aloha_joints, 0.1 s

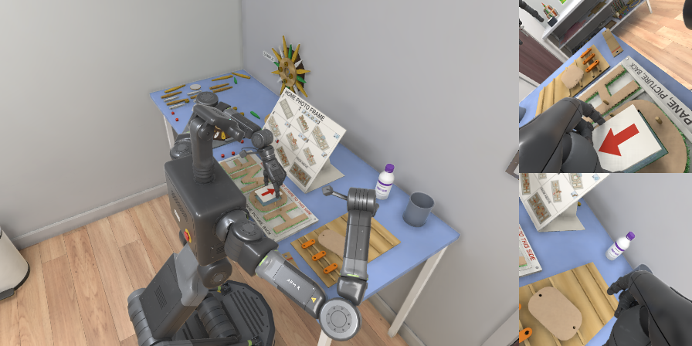R joints 74 75 -40 121 93 -83 15, 399 -295 208, 0 0 -100, 87 50 0, 61, tips 15 -5 124, 15 99 125, 6 43 74, -10 41 66, -22 39 59. L joints 103 54 -105 127 106 -46 -25, 330 96 58, 0 0 -100, -1 100 0, 47, tips 15 -5 124, 15 -89 125, 6 -45 62, -10 -43 56, -22 -42 51. Torso joints 276. Base. Camera -253 -777 1068, 39 65 -66, 86 -51 0
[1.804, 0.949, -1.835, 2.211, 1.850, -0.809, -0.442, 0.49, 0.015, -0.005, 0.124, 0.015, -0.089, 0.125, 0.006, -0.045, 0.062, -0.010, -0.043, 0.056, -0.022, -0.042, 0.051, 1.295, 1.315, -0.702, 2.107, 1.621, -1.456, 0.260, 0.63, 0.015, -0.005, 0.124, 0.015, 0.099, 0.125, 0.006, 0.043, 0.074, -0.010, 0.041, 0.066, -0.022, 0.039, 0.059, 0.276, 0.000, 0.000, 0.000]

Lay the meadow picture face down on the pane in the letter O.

[1.795, 0.952, -1.840, 2.212, 1.839, -0.802, -0.443, 0.33, 0.015, -0.018, 0.124, 0.016, -0.077, 0.125, 0.006, -0.045, 0.062, -0.010, -0.042, 0.056, -0.022, -0.041, 0.051, 1.293, 1.314, -0.704, 2.105, 1.620, -1.455, 0.260, 0.64, 0.015, -0.005, 0.124, 0.015, 0.099, 0.125, 0.006, 0.044, 0.074, -0.010, 0.041, 0.066, -0.021, 0.039, 0.059, 0.276, 0.000, 0.000, 0.000]
